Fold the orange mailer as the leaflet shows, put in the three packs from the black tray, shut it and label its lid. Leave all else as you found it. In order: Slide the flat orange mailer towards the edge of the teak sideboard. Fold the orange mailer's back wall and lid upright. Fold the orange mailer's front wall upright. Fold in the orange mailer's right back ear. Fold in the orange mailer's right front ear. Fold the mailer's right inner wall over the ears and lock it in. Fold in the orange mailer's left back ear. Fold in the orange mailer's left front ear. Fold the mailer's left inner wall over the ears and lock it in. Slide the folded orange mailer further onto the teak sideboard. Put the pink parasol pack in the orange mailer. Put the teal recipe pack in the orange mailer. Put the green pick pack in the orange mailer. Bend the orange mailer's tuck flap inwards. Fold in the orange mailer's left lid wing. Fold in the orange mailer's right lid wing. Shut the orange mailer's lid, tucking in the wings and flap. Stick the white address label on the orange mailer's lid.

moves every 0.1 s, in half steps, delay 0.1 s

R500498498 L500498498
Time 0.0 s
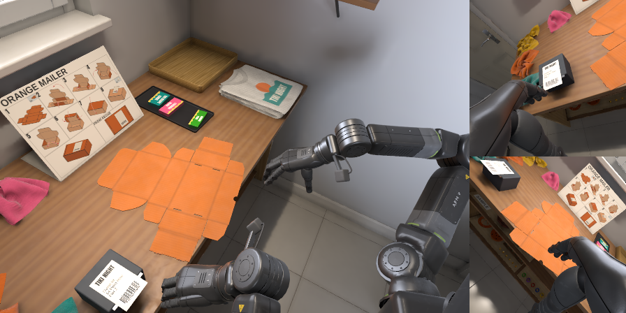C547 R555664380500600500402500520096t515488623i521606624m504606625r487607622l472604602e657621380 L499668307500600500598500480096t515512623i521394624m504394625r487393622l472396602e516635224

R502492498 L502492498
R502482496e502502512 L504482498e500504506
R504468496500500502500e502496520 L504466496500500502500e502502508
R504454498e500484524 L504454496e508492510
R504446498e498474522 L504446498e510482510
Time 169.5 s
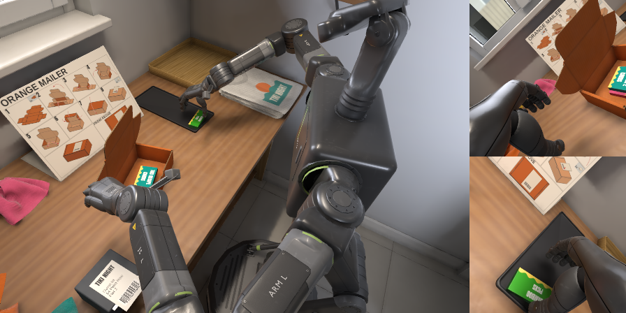C547 R479699496501600504405500532077t515501624i521593626m504593625r487593622l472595607e569621517 L444664355480597514578524442062t515492624i521415625m504414625r488414622l474415610e506615263

R508524518e500498500 Ll500499500
R510536522500498500500e500500500 Ll499494498
R506536514e494510498
R500526504 Ll499499499
R494512500
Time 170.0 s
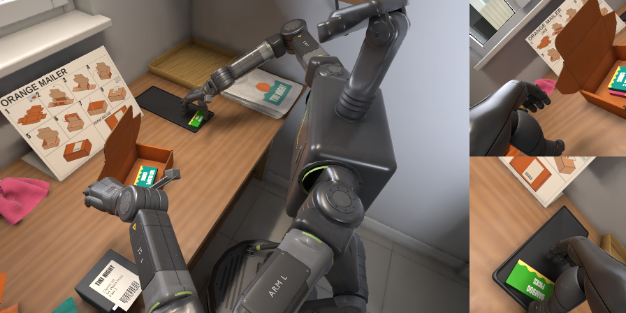C547 R481705499501600504405500531077t515501624i521593626m504593625r487593622l472595607e569621517 L444664355480597514578524442062t515492624i521415625m504414625r488414622l474415610e506615263

R490502500 Ll500499500
R490500502 Ll499494498
R490498504
R488498502 Ll499499499
R490502502
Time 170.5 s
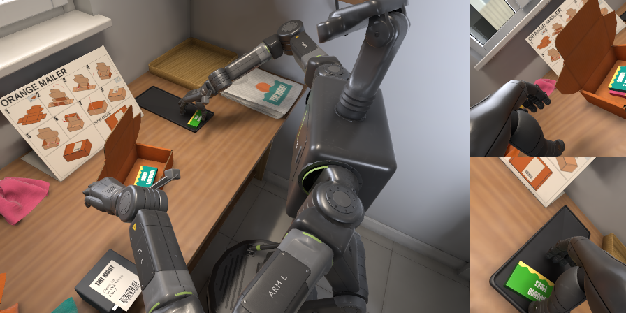C547 R478707500501600503405500531077t515501624i521593626m504593625r487593622l472595607e567623517 L444664355480597514578524442062t515492624i521415625m504414625r488414622l474415610e506615263

R494508502 Ll500499500
R498510500 Ll499494498
hold
hold
R502498500 Ll500499500
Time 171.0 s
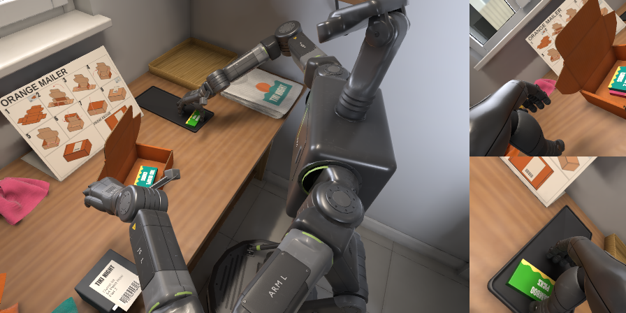C547 R477709500501600504405500531077t515501624i521593626m504593625r487593622l472595607e565623516 L444664355480597514578524442062t515492624i521415625m504414625r488414622l474415610e506615263

hold
R502498500
Ll499498499
Ll499498499
R500498498 Ll499499499
Ll500499500
Ll500499500
hold
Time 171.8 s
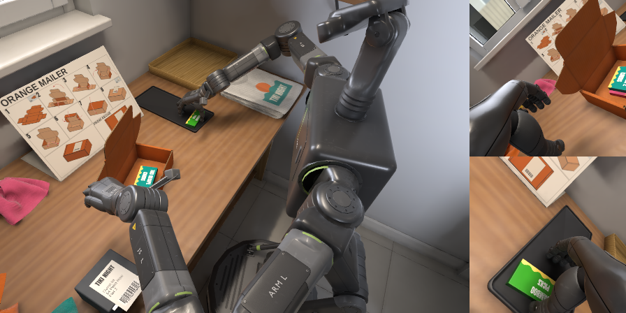C547 R477709500501600504405500531077t515501624i521593626m504593625r487593622l472595607e565623516 L444664355480597514578524442062t515492624i521415625m504414625r488414622l474416611e506615263

Ll499498499
Rt500504500i500499500m500497500r500498500l500499500 Ll499498499
Rt500506500i500497500m500495500r500495500l500497501 Ll499499499
Rt500506500m500495500l500497501 Ll500499500
Rt500506500i500497500m500495500r500495500l500492502 Ll500499500
Rt500505500i500497500m500495500r500495500l500491501 Ll499494498
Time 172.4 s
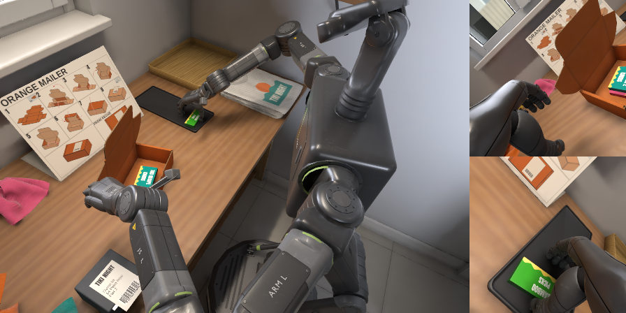C547 R477709500501600504405500531069t515506624i521591626m504588625r487589622l472592608e565623516 L444664355480597514578524442062t515492624i521415625m504414625r488414622l474417611e506615263

Rt500505500i500497500m500495500r500495500
Rt499505500i500497500m500495500r500495500l500495500 Ll499499499
Rt499504500i500497500m500495500r500495500l500495500
Rt500504500i500497500m500495500r500495500l500495500 Ll500499500
Rt500504500i500496500m500495500r500495500l500495500 Ll499494498
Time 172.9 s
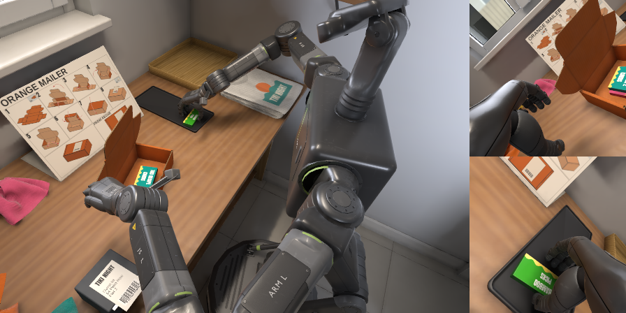C547 R477709500501600504405500531055t515513624i521586626m504581625r487581622l473580609e565623516 L444664355480597514578524442062t515492624i521415625m504414625r488414622l474418611e506615263

Rt500504500m500495500r500495500l500495500
Rt500504500i500496500m500495500r500495500l500495500 Ll499499499
Rt500504500i500496500m500495500r500495500l500495500
Rt500504500i500495500m500495500r500495500l500495500 Ll500499500
Rt500499500i500495500m500499500r500495500l500495500 Ll499494498
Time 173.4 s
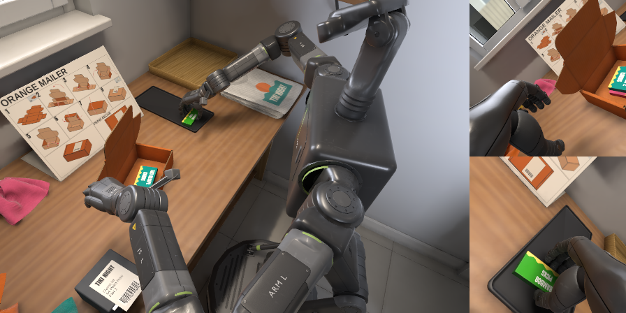C547 R477709500501600504405500531044t515518624i521581626m504573625r487574622l472573609e565623516 L444664355480597514578524442062t515492624i521415625m504414625r488414622l474417611e506615263

Ri500494500m500501500r500494500l500495500
Ri500494500r500499500l500495500 Ll499499499
Ri500494500l500495500
Ri500494500l500495500 Ll500499500
Rt500504499i500498499m500498499r500498499l500504500 Ll499494498
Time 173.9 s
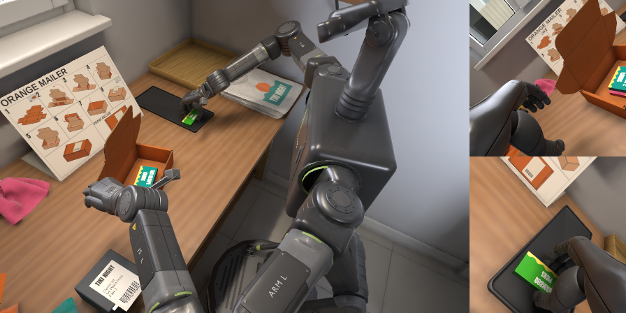C547 R477709500501600504405500531041t515516624i521572626m504573626r487569622l472564609e565623516 L444664355480597514578524442062t515492624i521415625m504414625r488414622l474418611e506615263

Rt500510499i500496499m500497499
Rt501515498i500494498m500496499 Ll499499499
Rt501514498
Rt501514498i500491498m500496499l500499500 Ll500499500
Ll499494498
